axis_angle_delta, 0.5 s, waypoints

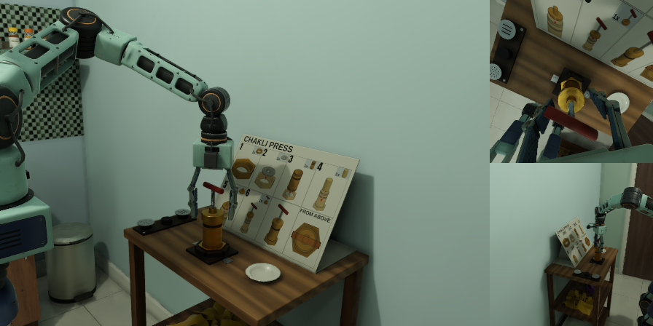R 509 -55 118, 0 0 -100, 64 -77 0, 82. Base. Camera -136 -780 501, 70 67 -25, 70 -72 4

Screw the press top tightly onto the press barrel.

position: -0.2 0.0 7.7; rotation: 0.46 -0.86 -0.24 0.1; gripper: 9.0
base: 0.0 0.0 0.0
